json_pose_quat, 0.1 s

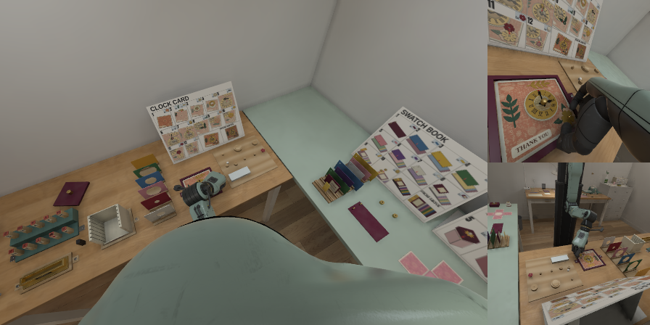R 524 -4 3, 4 2 -100, 76 -65 2, 20, tips 22 29 129, 23 83 130, 8 53 83, -14 49 74. Base. Camera 98 -21 832, 53 -17 -83, -30 -96 0
{"arm": {"position": [0.524, -0.004, 0.003], "rotation": [0.001, -0.909, -0.416, -0.025], "gripper": 0.020, "thumb": [0.022, 0.029, 0.129], "index": [0.023, 0.083, 0.130], "middle": [0.008, 0.053, 0.083], "ring": [-0.014, 0.049, 0.074]}, "base": [0.000, 0.000, 0.000]}

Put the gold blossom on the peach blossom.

{"arm": {"position": [0.524, -0.005, 0.004], "gripper": 0.021, "thumb": [0.022, 0.028, 0.129], "index": [0.023, 0.084, 0.131], "middle": [0.008, 0.053, 0.086], "ring": [-0.013, 0.049, 0.077]}}
